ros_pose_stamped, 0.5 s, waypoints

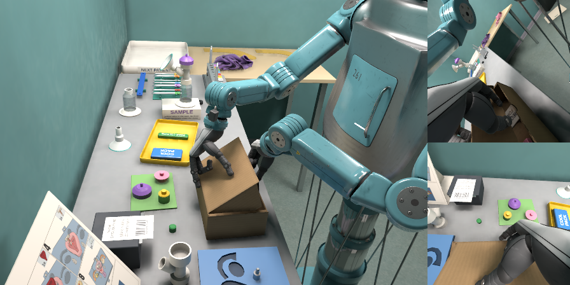R 513 25 113, -28 60 -75, 72 -38 -58, 67, tips 18 -12 122, 15 98 126, 6 44 75. L 399 24 115, 26 -1 -97, 5 100 0, 15, tips 18 -26 125, 16 -68 125, 6 -44 74. Base. Camera 681 766 684, -19 -84 -52, -98 18 6
right_pose: {position: {x: 0.5125, y: 0.0250, z: 0.1129}, orientation: {x: -0.831, y: -0.429, z: -0.013, w: 0.354}}
right_gripper: {position: 0.0673}
right_thumb: {thumb_x: 0.0180, thumb_y: -0.0115, thumb_z: 0.1223}
right_index: {index_x: 0.0150, index_y: 0.0980, index_z: 0.1257}
right_middle: {middle_x: 0.0060, middle_y: 0.0436, middle_z: 0.0748}
left_pose: {position: {x: 0.3990, y: 0.0237, z: 0.1149}, orientation: {x: 0.026, y: 0.991, z: -0.003, w: 0.129}}
left_gripper: {position: 0.0152}
left_thumb: {thumb_x: 0.0177, thumb_y: -0.0257, thumb_z: 0.1245}
left_index: {index_x: 0.0157, index_y: -0.0679, index_z: 0.1253}
left_middle: {middle_x: 0.0059, middle_y: -0.0439, middle_z: 0.0739}
base: {forward: 0.0000, left: 0.0000, turn_left: 0.000}

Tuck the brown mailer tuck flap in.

right_pose: {position: {x: 0.5053, y: 0.0259, z: 0.0935}, orientation: {x: -0.832, y: -0.496, z: -0.071, w: 0.240}}
right_gripper: {position: 0.0656}
right_thumb: {thumb_x: 0.0135, thumb_y: -0.0070, thumb_z: 0.1231}
right_index: {index_x: 0.0150, index_y: 0.1059, index_z: 0.1239}
right_middle: {middle_x: 0.0060, middle_y: 0.0436, middle_z: 0.0750}
left_pose: {position: {x: 0.3754, y: 0.0264, z: 0.1088}, orientation: {x: 0.026, y: 0.957, z: -0.009, w: 0.287}}
left_gripper: {position: 0.0174}
left_thumb: {thumb_x: 0.0126, thumb_y: -0.0241, thumb_z: 0.1240}
left_index: {index_x: 0.0147, index_y: -0.0689, index_z: 0.1253}
left_middle: {middle_x: 0.0062, middle_y: -0.0439, middle_z: 0.0736}
base: {forward: 0.0001, left: -0.0002, turn_left: 0.000}
